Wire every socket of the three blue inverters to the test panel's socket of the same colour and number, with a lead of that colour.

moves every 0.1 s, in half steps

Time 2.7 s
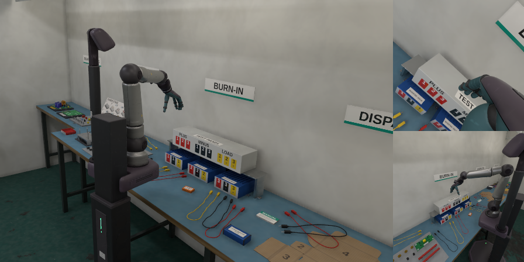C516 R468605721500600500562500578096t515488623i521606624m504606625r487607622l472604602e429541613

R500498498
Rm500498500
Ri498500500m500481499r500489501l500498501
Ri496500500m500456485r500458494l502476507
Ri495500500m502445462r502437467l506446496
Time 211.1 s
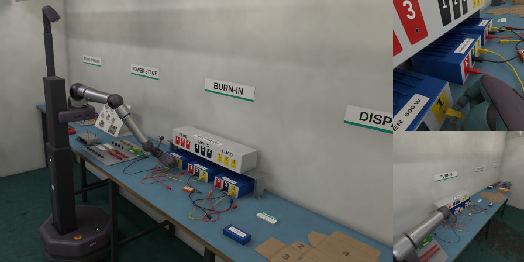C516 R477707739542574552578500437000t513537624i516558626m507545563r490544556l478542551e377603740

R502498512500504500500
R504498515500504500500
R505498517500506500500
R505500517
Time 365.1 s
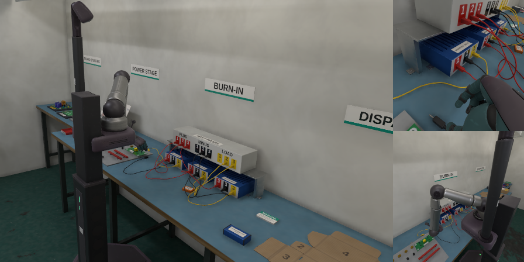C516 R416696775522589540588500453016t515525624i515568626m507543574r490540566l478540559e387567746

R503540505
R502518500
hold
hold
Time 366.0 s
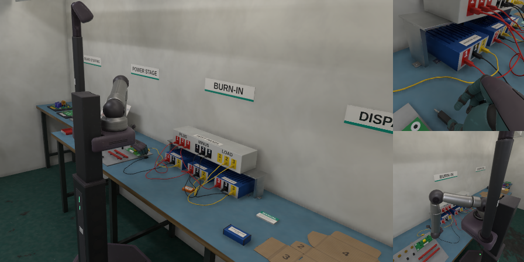C516 R418703778519587546592500461007t515531623i516562624m506543573r490540566l479540559e384574748

R514536516517468495500t499498502i499503502m500500501r500500501l500500501e453550504
R510542512513472496500t500504500i500498500m500501500r500500499l500499500e463558506
R507540505509482497500t500496501i499505501m500500502r500500501l500500501e477548504
R504532501
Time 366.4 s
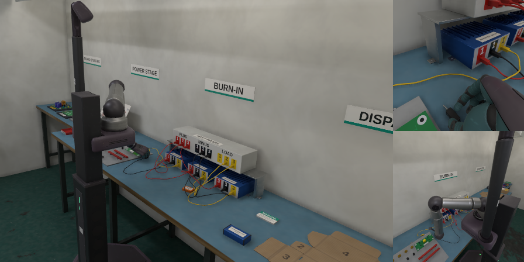C516 R419710781513583555597500477005t515532624i516561624m506544573r490540565l479539559e377582748

R502518500i499503501
hold
hold
Rt499499501
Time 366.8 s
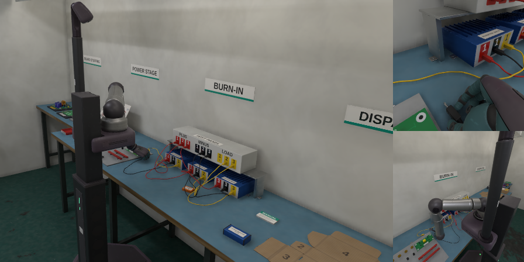C516 R419712781513582556598500478009t516530624i515564625m506543575r490540566l479539560e376585749

Ri500502500
hold
R500500498t499504500i500496500
R500498498t499504500i500496500
R500496498t499505500i500496500
Rt499505500i500495500
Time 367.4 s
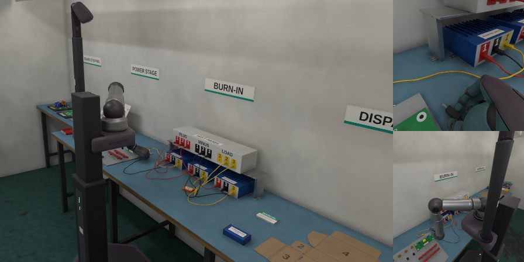C516 R419712781512582556598500479005t515533625i515561626m506543575r490540566l479539560e376584749

Rt499501500i500499500
Rt500505498i501494498m500500499r500500499l500500499
R500490498t501511496i502490496m500500497r500500497l500500497
R500476498t502512496i502489496
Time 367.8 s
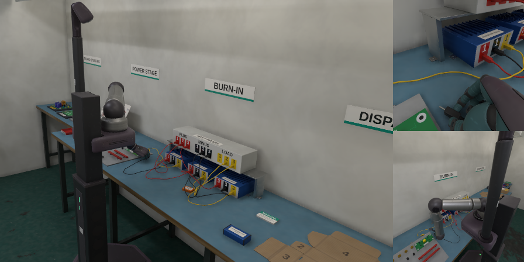C516 R419711781513582556598500478001t515535624i516559625m507544573r490540564l478539558e377584749

R500460498t502507498i501495498m500500497r500500497l501501497
R500452498m500500497r500500497l501501498
R500458498t501506498m500500497l501501498
R500472498m500500497r500500497l500500498
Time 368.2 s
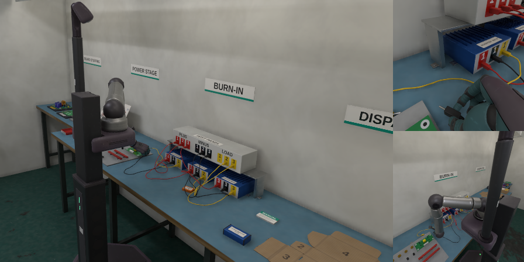C516 R420704781513582556598500478002t515535624i516560625m507544569r490540561l479541555e377578747

hold
Rm500500497r500501497l500500498
hold
Rt502505499m500500497l500501498
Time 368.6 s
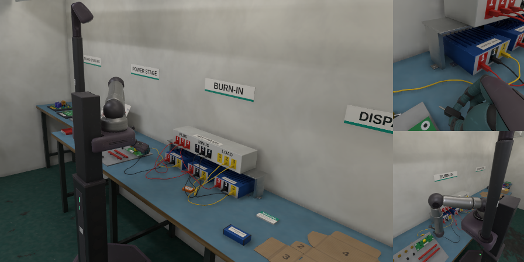C516 R420703781513582556598500478002t515535624i516560625m507544566r490541558l479541553e377576747

R501496496
R510482485500502500500t502506498i501493498m500501498r499501499
R523462473500504500500
R540440456500506500500
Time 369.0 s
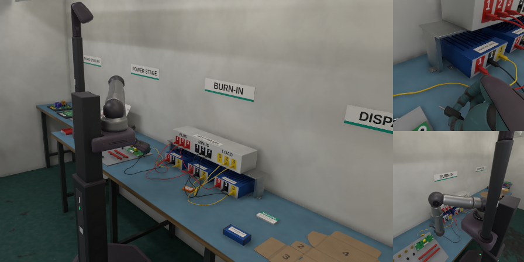C516 R422700779513582556597500477002t516535624i516559625m507545564r490542557l478541552e378574746

R550422443500508500500m500500499r500501499
R560410433500510500500e523414471
R566406428498512502500e526408466
R572408420498514502500e532412463
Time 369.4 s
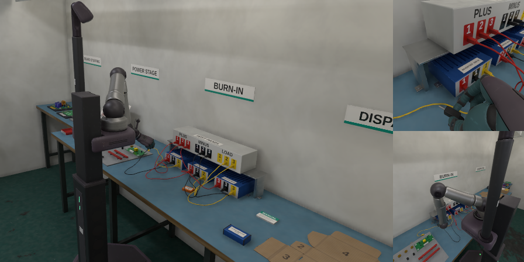C516 R432686768516582554596500472002t516535624i516559625m507545563r490542557l478541552e382560742

R577416415498514500500e539420462
R582430410500514500500e546434465
R586442405500516500500
R589458401498516500500
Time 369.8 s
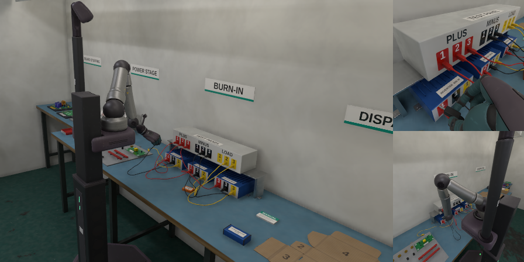C516 R445674754520583552593500464002t516535624i516559625m507545563r490542557l478541552e389548736

R594472398498518500500
R594484398498516500500
R596492396498518500500
R594498394498518500500
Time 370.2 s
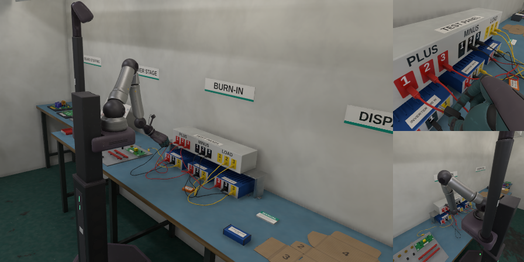C516 R461671737525583549589500455002t516535624i516559625m507545563r490542557l478541552e402545734

R594500394498518500500
R594500394500516502500
R596500396500516502500e604508472
R598498398500516500500
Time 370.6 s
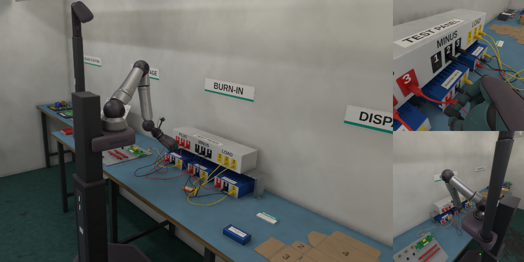C516 R477672720529584546584500446002t516535624i516559625m507545563r490542557l478541552e420547730

R600498409498516500500
R600498443498514500500
R600498484
R588500520500506500500
